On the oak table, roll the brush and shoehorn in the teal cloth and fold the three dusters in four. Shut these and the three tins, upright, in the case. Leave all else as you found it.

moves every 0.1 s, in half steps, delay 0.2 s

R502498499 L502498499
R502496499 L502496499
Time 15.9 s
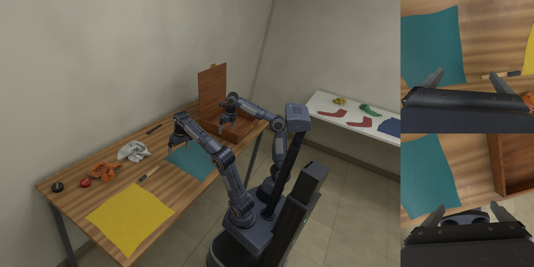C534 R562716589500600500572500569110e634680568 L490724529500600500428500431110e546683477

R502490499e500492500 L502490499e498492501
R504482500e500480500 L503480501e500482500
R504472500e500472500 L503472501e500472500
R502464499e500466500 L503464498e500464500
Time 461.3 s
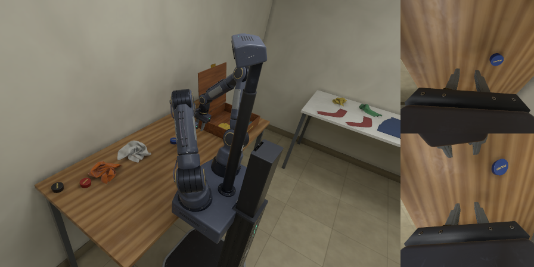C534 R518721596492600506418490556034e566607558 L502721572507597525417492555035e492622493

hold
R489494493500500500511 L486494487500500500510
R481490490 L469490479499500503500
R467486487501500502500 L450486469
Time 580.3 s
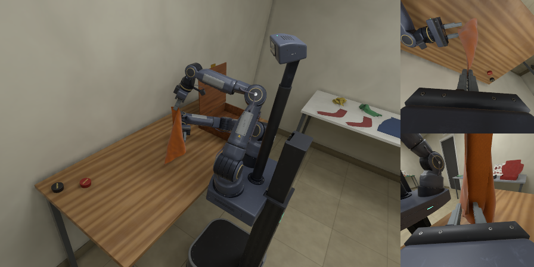C534 R492711541509510401400500491027e564715610 L481656535466594505486500401002e572612501

hold
hold
R501498497501500502487
hold
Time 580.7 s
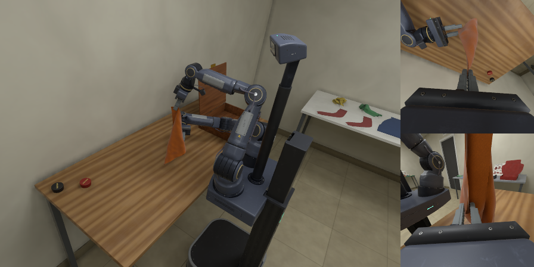C534 R492711541509510401400500491013e564715610 L481656535466594505486500401002e572612501

hold
hold
hold
hold
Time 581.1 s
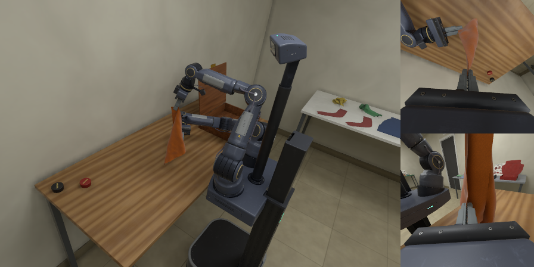C534 R492711541509510401400500491002e564714610 L481656535466594505486500401002e572612501

hold
hold
hold
hold
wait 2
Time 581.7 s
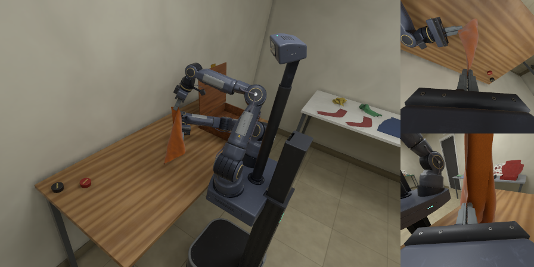C534 R492711541509510401400500491002e564714610 L481656535466594505486500401002e572612501

R508490509508504498500 L498500497500492500500
R513482522515510498500 L496500498500486500500
R514480529519514501500 L496498498500482500500
R516480528519512501500e532474528 L496498498500480500500
R513478527520512498500e529466527 L495498496500480500500
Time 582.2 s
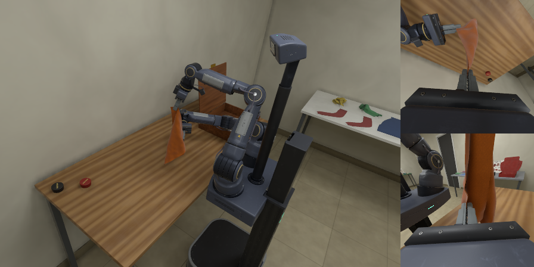C534 R493710544506516401400501495002e567712613 L480656535466594503491500400002e572613503

R513480527520514498500e532462528 L495498496500482500500
R514480529518514499500 L495500496500482500500
R514478529519512501500 L495500496502480499500
R513478527518512499500 L495498496502480499500
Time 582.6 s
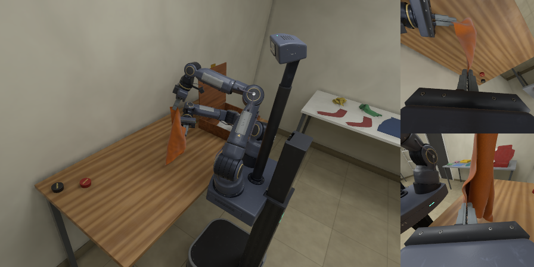C534 R496706550496530405400502504002e574704619 L479656535466594498505500400002e571615507

R513478527520512498500 L494498494500480500500
R514480529520514498500 L497500495500482500500
R514478529521514500500 L496500498499480498500
R509480527520512498500 L495504499501480497500e485516525
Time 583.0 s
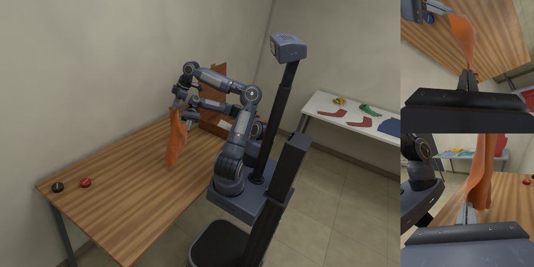C534 R499701557488542410401502514002e580695624 L478656535467594494520500402002e569617511

R503480526520510495500 L493508500502480499500
R502480524521510492500 L491510501502480499500
R502480524521510492500e507450500 L492510502501480497500
R502480524521510492500e506454499 L494512501501482497500
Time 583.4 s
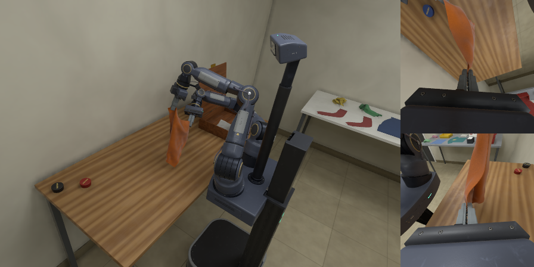C534 R501697563481555419403501523002e586684626 L476657535469595489534500406002e566620515

R501480525522512494500e505454497 L492512502502482499500
R501478525522512494500 L492510502503480498500
R502480524521510492500 L494510501503480498500
R503478526521510492500 L492510502502480499500
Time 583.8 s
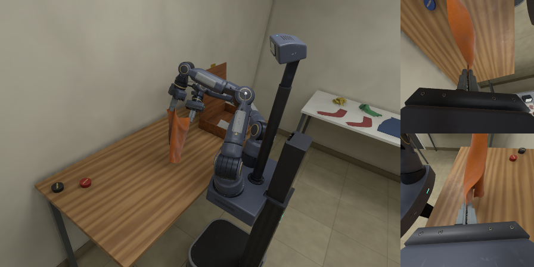C534 R501693569478568430405502531002e588673626 L474660536472595486546500411002e563623519

R502478524520510495500 L492510502501480497500
R503480526522512494500 L492510502501480497500
R502480524521512492500 L494512501503482498500
R499480519518508492500 L494514501503484498500
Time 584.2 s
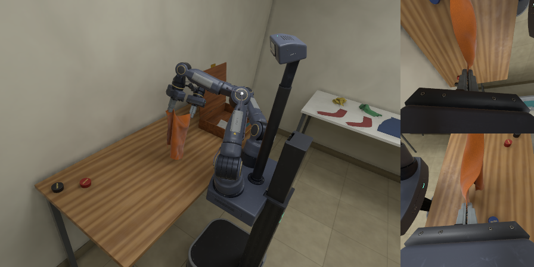C534 R502689575477579443408501538002e589663624 L473662537476596483559500419002e558625522

R497482515517506493500 L494516501503486498500
R494484513517506493500 L491518501502488499500
R495484512516506491500 L492518502502490499500
R495484512516506491500 L492518502503488498500
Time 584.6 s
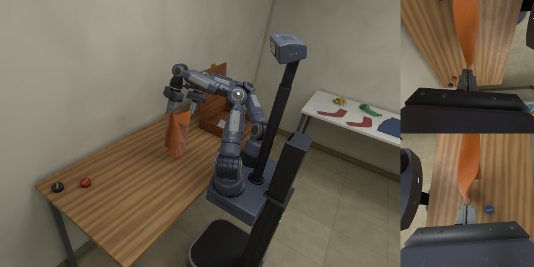C534 R501685581479588458411501545002e587652620 L471666539480596482569501428002e555628525

R495484515516508491500 L492518502503488498500
R495484515517508493500 L494518501503488498500
R495482512517506493500 L494518501503488498500
R495482512516506491500 L492518502503488498500
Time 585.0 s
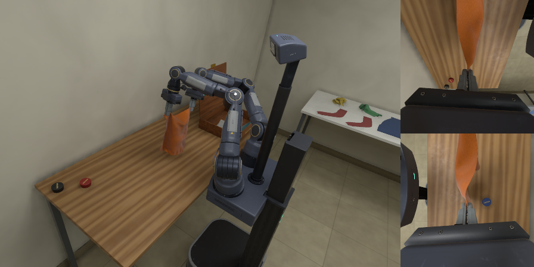C534 R500682584483593467413501549002e584647618 L469670540483597482575501433002e552629526

R495482515516506491500 L492518502503488498500
R495482515514506492500e477488484 L492518502503488498500
R495484512515506494500e478490485 L494516501502490499500
R499490505 L498510501502494499500
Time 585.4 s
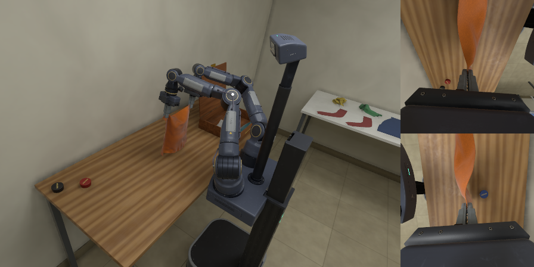C534 R499678587488597479415501553002e580642613 L467674541486597483580501440002e549631528

R502496499503502498500 L499504498
hold
hold
hold
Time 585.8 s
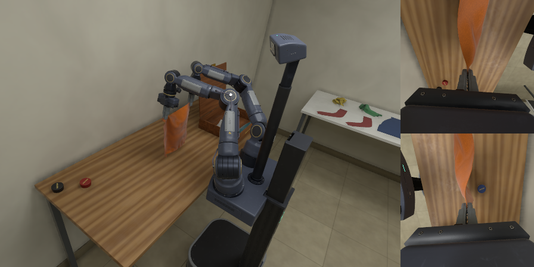C534 R499676589491598485417500555002e578641611 L467676541488598483583501444002e548632529

R501498497
hold
hold
hold
